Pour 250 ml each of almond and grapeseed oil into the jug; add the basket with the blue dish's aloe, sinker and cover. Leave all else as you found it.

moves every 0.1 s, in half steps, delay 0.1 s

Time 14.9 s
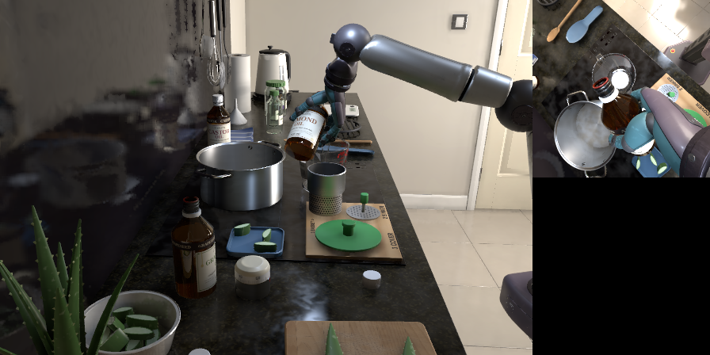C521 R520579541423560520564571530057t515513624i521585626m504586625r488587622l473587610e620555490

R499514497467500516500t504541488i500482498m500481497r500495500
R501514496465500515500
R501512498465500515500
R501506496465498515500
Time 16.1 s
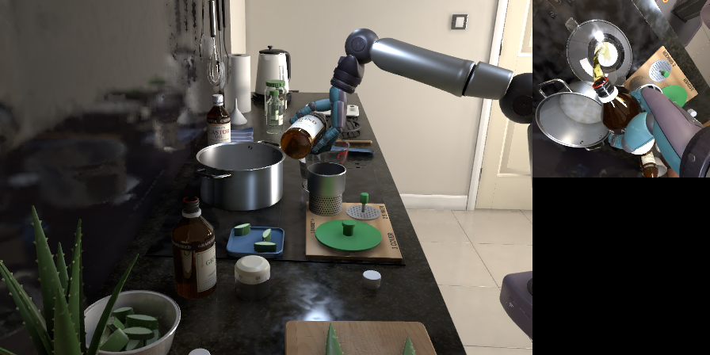C521 R518583539412547497547588495055t515514624i521583625m504585626r487587622l473587610e625554498

hold
hold
hold
hold
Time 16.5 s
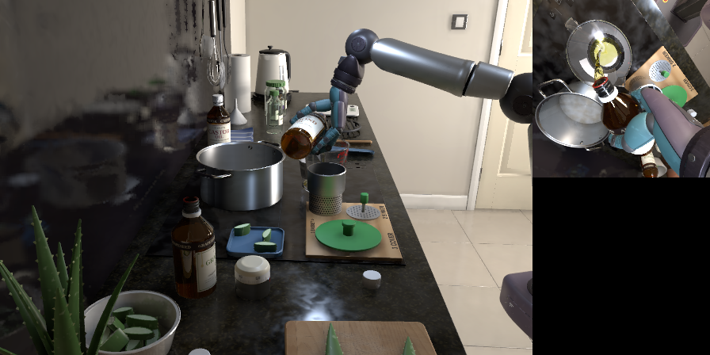C521 R518583539412547497547588495055t515514624i521583625m504585626r487587622l473587610e626553498

hold
hold
hold
hold
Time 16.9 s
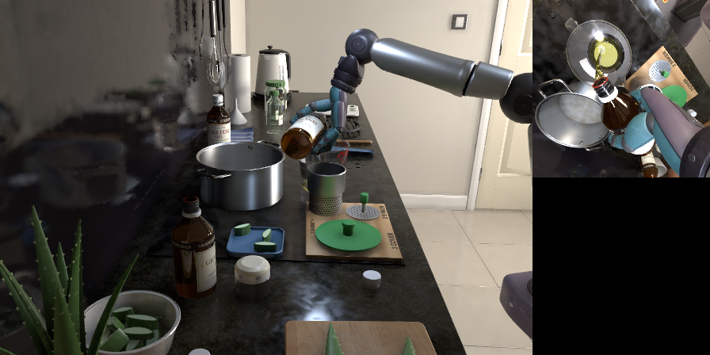C521 R518583539412547497547588495055t515514624i521583625m504585626r487587622l473587610e626553497

hold
hold
hold
hold
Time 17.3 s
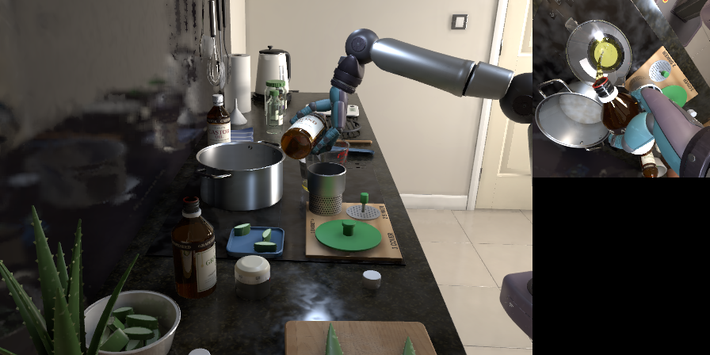C521 R518583539412547497547588495055t515514624i521583625m504584626r487587622l473587610e626553498

hold
R503498499497500501500
R503498499495500502500
R503500499493500502500
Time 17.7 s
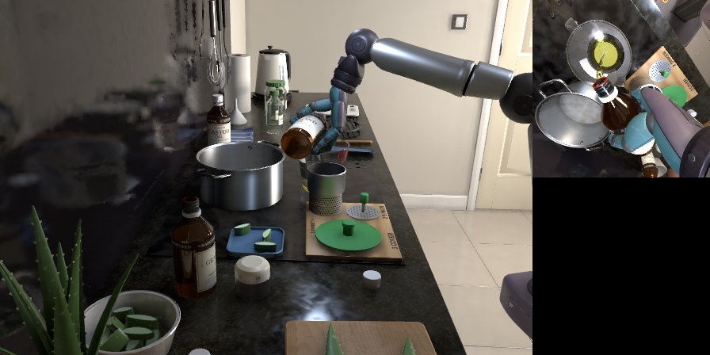C521 R518583539412547497547588495055t515514624i521583625m504584626r487587622l473587610e626553498

R504500501492500504500
R504500501493502502500
R504498501495502502500
hold
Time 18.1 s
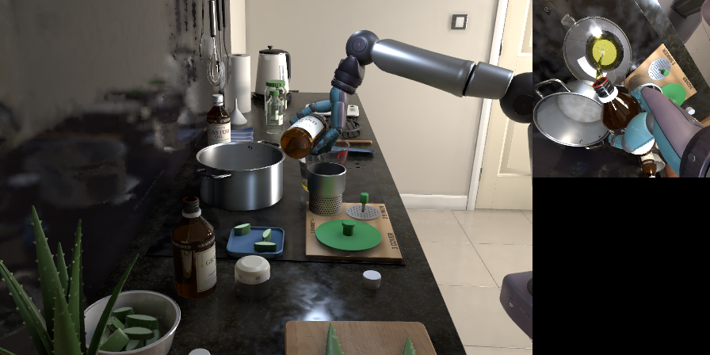C521 R518583539411545495546589492055t515514624i521583625m504584626r487587622l473587610e626553498

R503498499497500501500
hold
hold
hold
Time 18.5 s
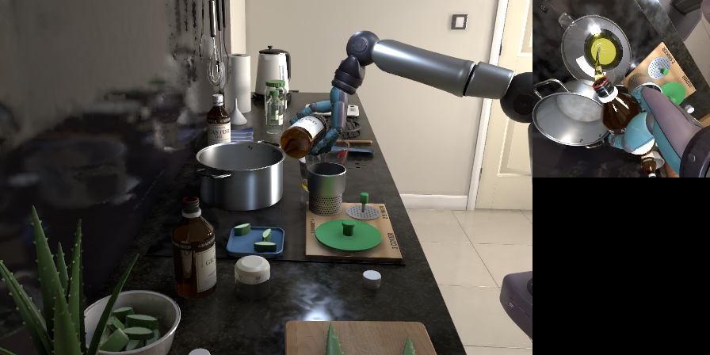C521 R518584539411545495545589490055t515514624i521583625m504584626r487587622l473587610e626553498

hold
hold
R505496498
hold
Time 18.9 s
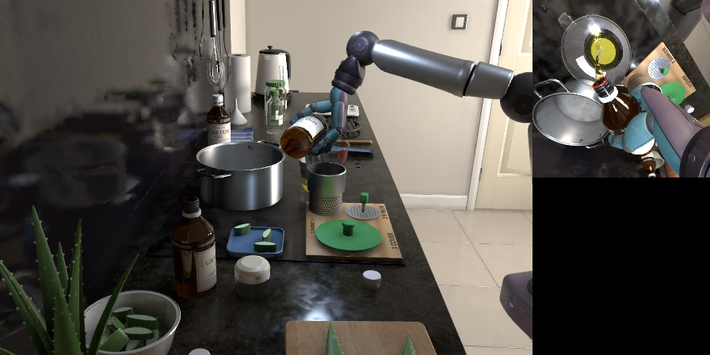C521 R518584539411545495545589490055t515514624i521583625m504584626r487587622l473587610e626553498

hold
R503498499
hold
hold
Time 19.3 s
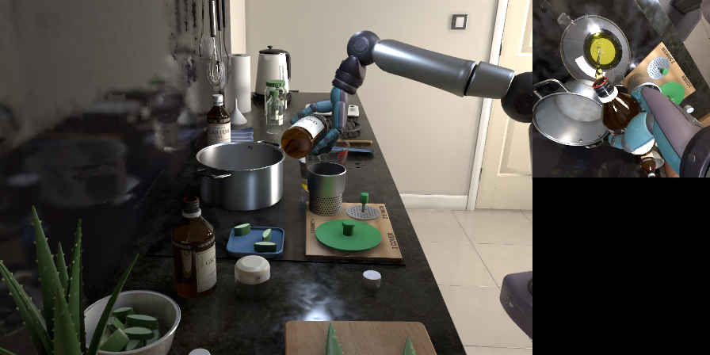C521 R519583539411545495545589490055t515514624i521583625m504584626r487587622l473587610e626553498

hold
hold
hold
hold
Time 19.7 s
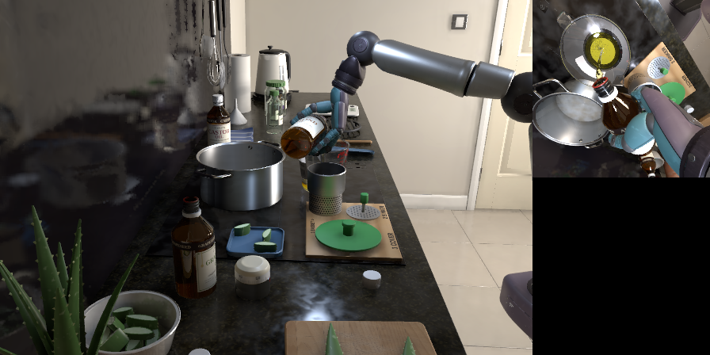C521 R518584539411545495545589490055t515514624i521583625m504584626r487587622l473587610e626553498

hold
hold
hold
hold
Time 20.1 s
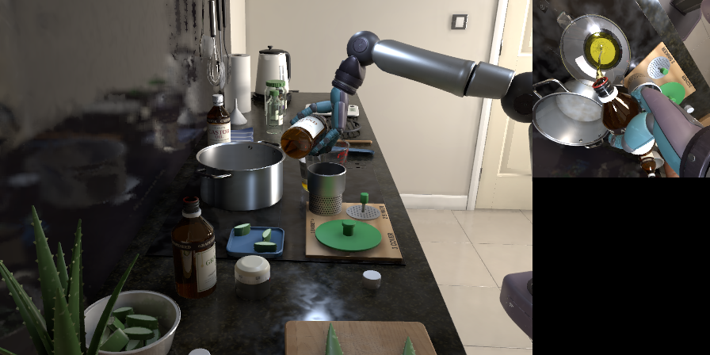C521 R518584539411545495545589490055t515514624i521583625m504584626r487587622l473587610e626553498

hold
hold
hold
hold
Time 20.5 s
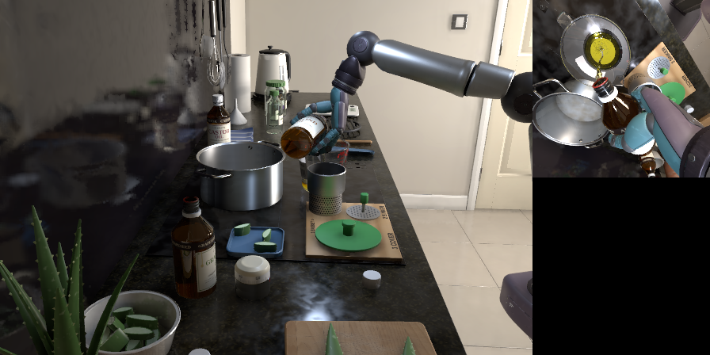C521 R518584539411545495545589490055t515514624i521583625m504584626r487587622l473587610e626553498

hold
R502496501
R502498501497500501500
R501498503
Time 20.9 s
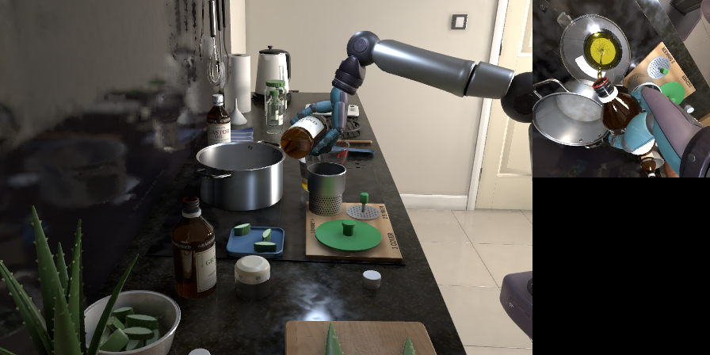C521 R518584539411545495545589490055t515514624i521583625m504584626r487587622l473587610e626553498

R501498503497500501500
R502498501497500501500
hold
hold
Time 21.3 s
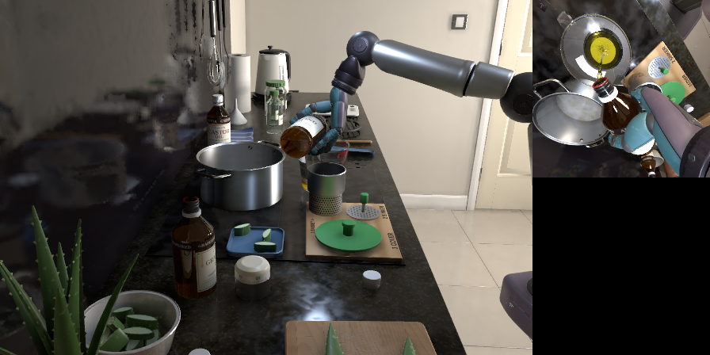C521 R518584539410544494544589489055t515514624i521583625m504584626r487587622l473587610e626553499

hold
hold
hold
hold
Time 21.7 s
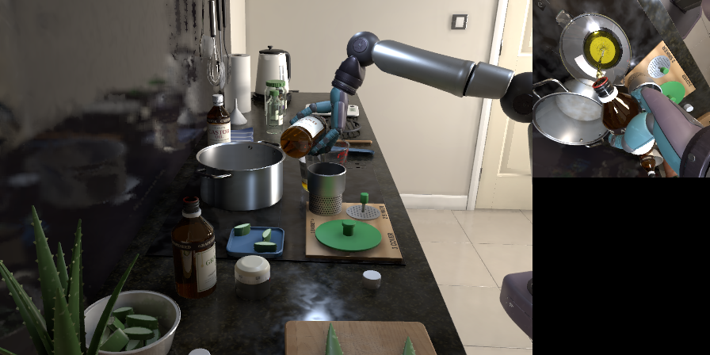C521 R518584539410544494544589488055t515514624i521583625m504584626r487587622l473587610e626553499

hold
hold
hold
hold
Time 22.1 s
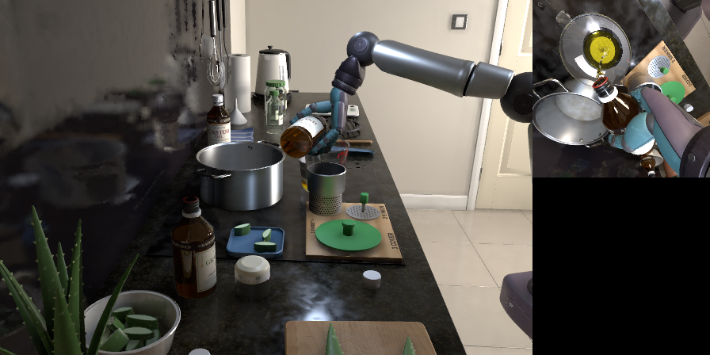C521 R518584539410544494544589488055t515514624i521583625m504584626r487587622l473587610e626553499

hold
hold
hold
hold
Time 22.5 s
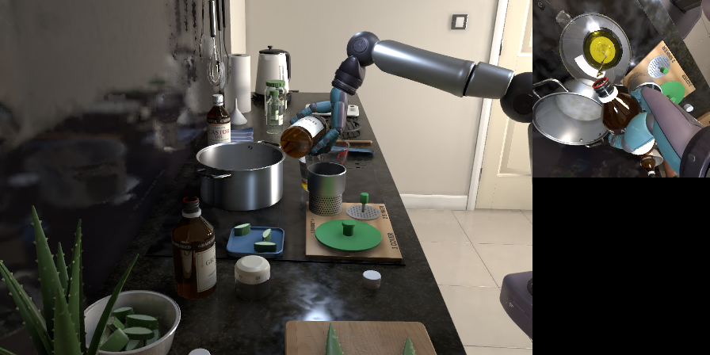C521 R518584539410544494544589488055t515514624i521583625m504584626r487587622l473587610e626553499

hold
hold
R504496501497500501500
R504496501495500502500
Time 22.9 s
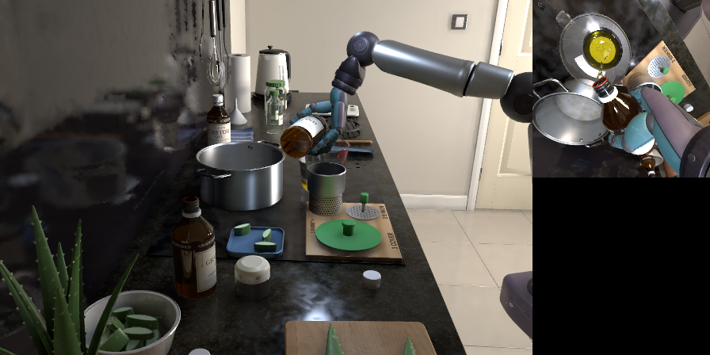C521 R518584539410544494544589488055t515514624i521583625m504584626r487587622l473587610e626553499

R504496501493500502500
R504498501492500504500
R504498501492500504500
hold
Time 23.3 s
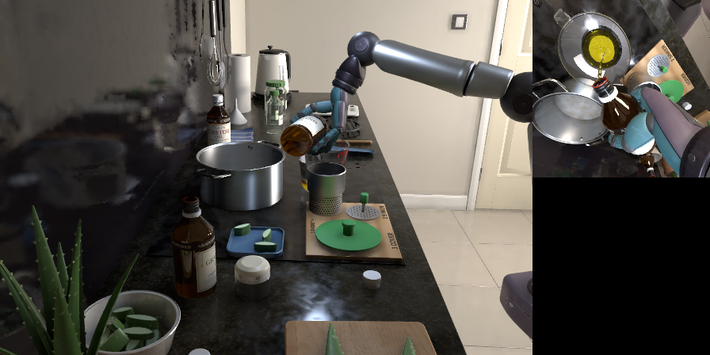C521 R518583539410543493543589486055t515514624i521583625m504584626r487587622l473587610e626553499

R504498501495500502500
R503498499497500501500
hold
hold
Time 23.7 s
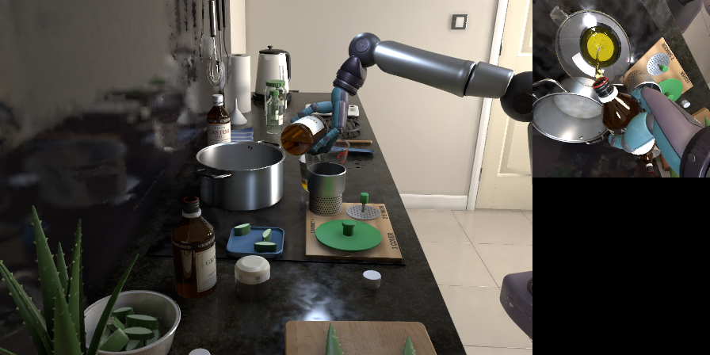C521 R518583539409541491542589483055t515514624i521583625m504584626r487587622l473587610e627553500

hold
hold
hold
hold
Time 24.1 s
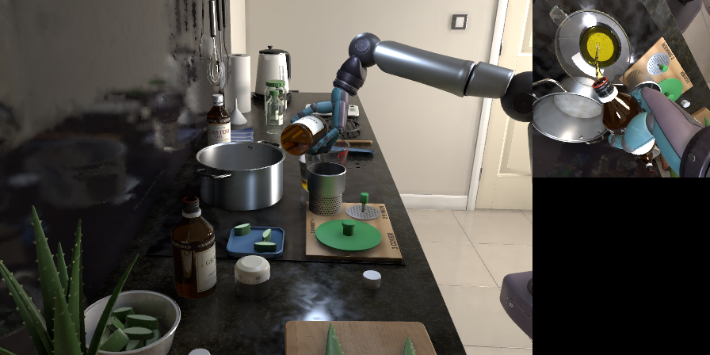C521 R518583539409541491542589483055t515514624i521583625m504584626r487587622l473587610e627553500

hold
hold
R503496499505500498500
R503496499510500495500
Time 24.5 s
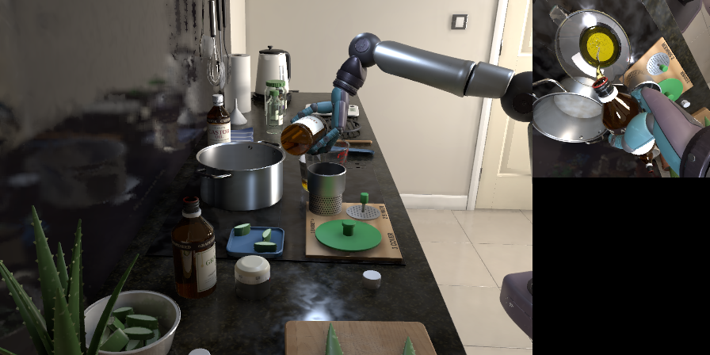C521 R518583539409541491542589483055t515513624i521583625m504584626r487587622l473587610e627553500

R501494498518500491500
R501494498523500489500
R501492498520500490500
R503494499517500493500
